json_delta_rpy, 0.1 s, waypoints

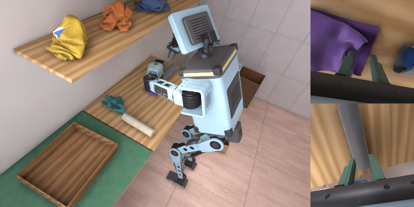R 478 -358 178, 14 0 -99, 99 1 14, 30. L 467 -139 22, -1 -4 -100, -1 -100 4, 35. Base. Camera -139 1115 1149, 31 -65 -69, -85 -51 10

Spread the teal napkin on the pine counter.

{"right": {"position": {"x": 0.1, "y": -0.2, "z": 0.1}, "rotation": {"roll": 0.3, "pitch": 0.3, "yaw": 0.0}}, "left": {"position": {"x": -0.5, "y": -13.4, "z": 0.0}, "rotation": {"roll": 0.0, "pitch": -0.2, "yaw": 0.0}}, "base": {"forward": -0.5, "left": -0.3, "turn_left": 0.0}}
